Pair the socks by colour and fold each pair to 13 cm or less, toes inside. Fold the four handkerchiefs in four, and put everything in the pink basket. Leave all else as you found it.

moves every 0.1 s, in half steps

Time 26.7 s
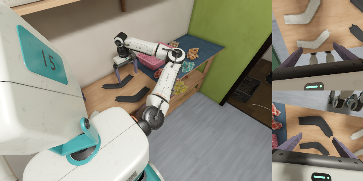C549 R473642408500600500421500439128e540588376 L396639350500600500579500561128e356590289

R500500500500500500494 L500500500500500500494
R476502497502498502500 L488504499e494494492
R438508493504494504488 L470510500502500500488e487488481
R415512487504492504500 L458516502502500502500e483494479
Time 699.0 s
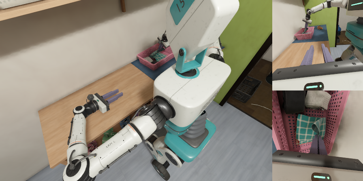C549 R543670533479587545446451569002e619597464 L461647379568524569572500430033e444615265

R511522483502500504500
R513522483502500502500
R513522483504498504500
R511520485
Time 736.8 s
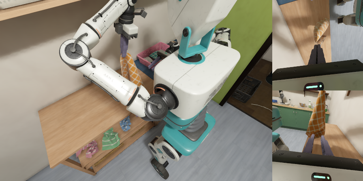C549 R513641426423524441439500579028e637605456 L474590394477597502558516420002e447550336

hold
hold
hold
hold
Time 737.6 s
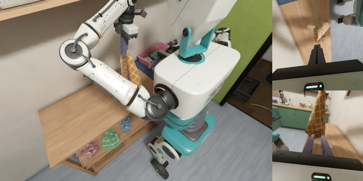C549 R513641426423524441439500579028e637605456 L474590394477597502558516420002e447550336

hold
hold
hold
hold
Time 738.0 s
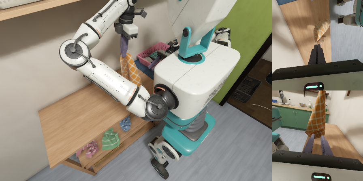C549 R513641426423524441439500579028e637605456 L474590394477597502558516420002e447550336

hold
hold
hold
hold
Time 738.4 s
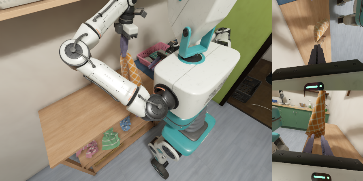C549 R513641426423524441439500579028e637605456 L474590394477597502558516420002e447550336

hold
hold
hold
R500500498500498500500 L500500500500512500500e501494490
R500500496500496500500 L500500500500524500500e501488480
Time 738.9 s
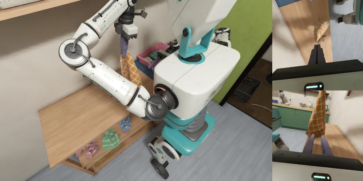C549 R513641426424524440438500579028e637605456 L474590394477597504553516417002e448550336

R500498496500496500500 L498500500500528500500e501484476
R502498498500496498500 L500500502500530500500e501486476
R502500498 L500500502500530500500e501486476
R500500498500496500500 L500500500500528500500e501488474
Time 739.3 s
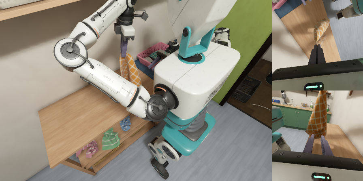C549 R513641425425525438437500577028e636605457 L474590395478597508536516408002e448546330

R498498496 L500500500500528500500e501488474
R498498496500496500500 L498498502500528500500e501490476
R500498496500496500500 L498498502500528498500
R500498496 L500500500500530500500
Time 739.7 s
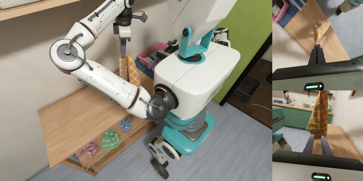C549 R513641424427524436434500575028e634605457 L474590395481597513513516402002e448545326

R500498496500496500500 L500502500500530500500
R500500496 L500500502500528500500
R498500496500496500500 L498500502500528500500e492508492
R498500496500496500500 L498500500500528500500
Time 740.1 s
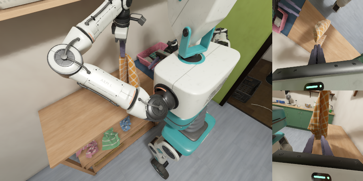C549 R513640423429524434432500573028e633606458 L474590395484597517491516402002e445548324

R498498496 L500500500500528500500
R498498496500498500500 L500500502500528500500
R498498496500496500500 L500500502500528500500
R498498496500496500500 L500500502500530500500
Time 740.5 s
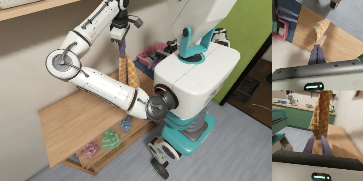C549 R513640423431525432430500572028e632606458 L474590395488597520469516406002e443550323

R498498496500496500500 L498500500500530500500
R498500496500496500500 L498500500500528500500
R496500494500496500500 L500500502500528500500e494508494
R496498494 L500500502500530500500
